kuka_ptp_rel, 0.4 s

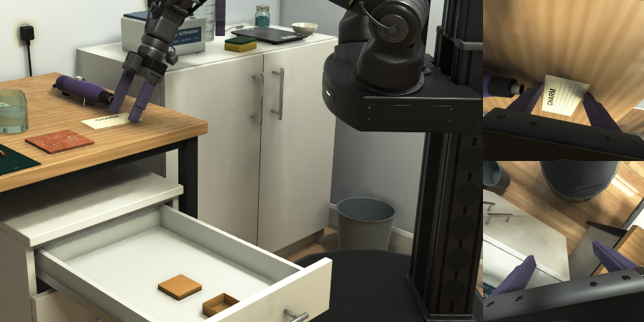R joints -23 7 -19 115 -20 61 14, 436 -224 931, 0 0 -100, 0 100 0, 110. L joints -22 65 3 73 -64 55 103, 662 27 767, 39 32 -86, -63 78 0, 79. Torso joints 491. Camera 418 1739 1282, -2 -94 -35, -100 2 2

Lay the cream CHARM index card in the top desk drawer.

L: PTP_REL {A1 0.06, A2 -0.23, A3 -0.01, A4 0.25, A5 -0.04, A6 -0.31, A7 0.14}
L: GRIP(73.0)
